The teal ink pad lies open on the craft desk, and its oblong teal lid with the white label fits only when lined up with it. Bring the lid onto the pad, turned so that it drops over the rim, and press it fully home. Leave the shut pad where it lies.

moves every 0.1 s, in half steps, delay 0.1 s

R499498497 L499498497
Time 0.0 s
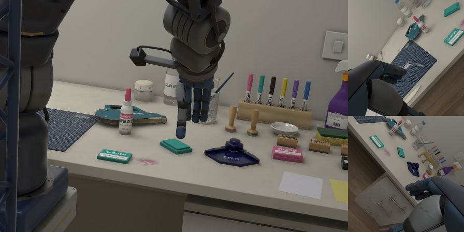C518 R514576483500600500518500598081t513490603i518589604m503590605r489590602e488475400 L422575538500600500483500402081t513510603i518411604m503411605r489410602e390463471

hold
Ri501500500r500491501
Rm501500500r500464495
Ri502500500m502500500r502446473
Rr502456456
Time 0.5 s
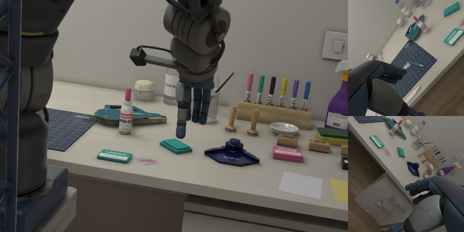C518 R514576483500600500518500598081t513490603i519589604m504590605r489567602e488475400 L421575538500600500483500402081t513510603i518411604m503411605r489410602e390463471

Rr502479460
hold
hold
Rr500500497
R500498500
R504492502501502498500
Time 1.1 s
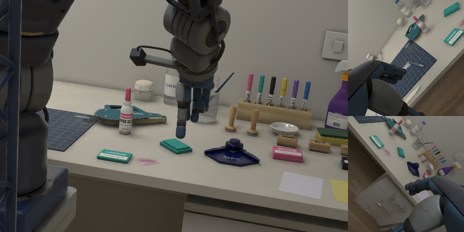C518 R514576483500600500518500598081t513489603i520589604m505590605r491534557e488475400 L421575538500600500483500402081t513510603i518411604m503411605r489410602e390463471

R509482504501502494500
R516472508501504489500
R522460513503506486500
R524450519503506481500
R523444525504506479500
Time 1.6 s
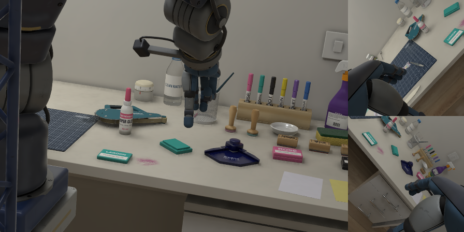C518 R518570485507600501520498598081t513489603i520589604m505590605r491534556e483472403 L422575538500600500483500402081t513510603i518411604m503411605r489410602e390463471

R523438534502506479500
R520432541503506477500
R513432549504504475500
R506436559501502476500
R499444569501500476500
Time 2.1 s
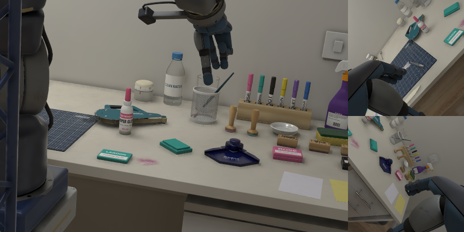C518 R524553496529596502524491597081t513489603i520589604m505590605r491534556e469463415 L422575538500600500483500402081t513510603i518411604m503411605r489410602e390463471

R487458579501500480500
R479474586500498482500
R473492594498494486500
R467514597497492492500
R459534600497492496500
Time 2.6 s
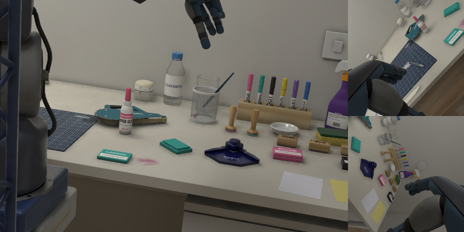C518 R522543516545589502522487597081t513489603i520589604m505590605r491534556e454459440 L421575538500600500483500402081t513510603i518411604m503411605r489410602e390463471

R457556595496492503500
R450574591496492507500
R450588582496494512500
R447598574496494516500
R445602564498496521500
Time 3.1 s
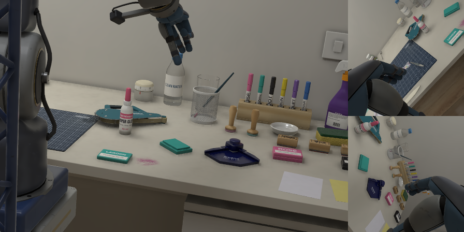C518 R509561546542591501514492599081t513489603i520589604m505590605r491534556e452466469 L421575538500600500483500402081t513510603i518411604m503411605r489410602e390463471

R445602553499496524500
R447598543499498524500
R448590537499500524500
R450580529501502525500
R453568521501504525500
